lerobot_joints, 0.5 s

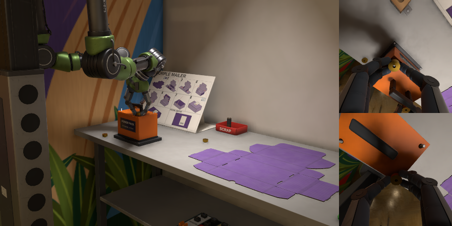R joints -17 -3 98 38 -109 74, 381 -62 945, 0 0 -100, 65 -76 0, 16, tips 0 -18 144, 12 16 146, -12 16 146. L joints -18 -4 99 24 -62 141, 465 60 944, 0 1 -100, 62 -78 -1, 15, tips 0 16 144, 12 -18 146, -12 -16 145. Torso joints 813. Base. Camera -584 -1236 1285, 68 70 -22, 72 -70 1
{"right_j1.pos": -17.0, "right_j2.pos": -3.3, "right_j3.pos": 98.2, "right_j4.pos": 38.2, "right_j5.pos": -108.7, "right_j6.pos": 74.2, "right_grip.pos": 13, "right_thumb_x.pos": 0.0, "right_thumb_y.pos": -17.5, "right_thumb_z.pos": 144.5, "right_index_x.pos": 11.5, "right_index_y.pos": 15.5, "right_index_z.pos": 146.1, "right_middle_x.pos": -11.5, "right_middle_y.pos": 15.9, "right_middle_z.pos": 145.9, "left_j1.pos": -17.6, "left_j2.pos": -4.0, "left_j3.pos": 98.7, "left_j4.pos": 23.5, "left_j5.pos": -62.1, "left_j6.pos": 141.1, "left_grip.pos": 12, "left_thumb_x.pos": 0.0, "left_thumb_y.pos": 15.7, "left_thumb_z.pos": 143.8, "left_index_x.pos": 11.5, "left_index_y.pos": -18.0, "left_index_z.pos": 146.0, "left_middle_x.pos": -11.5, "left_middle_y.pos": -15.6, "left_middle_z.pos": 144.9, "t1.pos": 812.8, "forward.pos": 0.0, "left.pos": 0.0, "turn_left.pos": 0.0}

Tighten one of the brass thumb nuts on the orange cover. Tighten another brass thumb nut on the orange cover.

{"right_j1.pos": -18.4, "right_j2.pos": -13.4, "right_j3.pos": 107.7, "right_j4.pos": 32.7, "right_j5.pos": -71.0, "right_j6.pos": 122.0, "right_grip.pos": 0, "right_thumb_x.pos": 0.0, "right_thumb_y.pos": -1.4, "right_thumb_z.pos": 137.7, "right_index_x.pos": 11.5, "right_index_y.pos": 1.5, "right_index_z.pos": 141.1, "right_middle_x.pos": -11.5, "right_middle_y.pos": 1.9, "right_middle_z.pos": 140.9, "left_j1.pos": -13.3, "left_j2.pos": 5.3, "left_j3.pos": 88.3, "left_j4.pos": 39.9, "left_j5.pos": -97.0, "left_j6.pos": 86.6, "left_grip.pos": 0, "left_thumb_x.pos": 0.0, "left_thumb_y.pos": 1.1, "left_thumb_z.pos": 136.9, "left_index_x.pos": 11.5, "left_index_y.pos": -3.1, "left_index_z.pos": 140.2, "left_middle_x.pos": -11.5, "left_middle_y.pos": -4.4, "left_middle_z.pos": 141.4, "t1.pos": 812.9, "forward.pos": 0.0, "left.pos": 0.0, "turn_left.pos": 0.0}
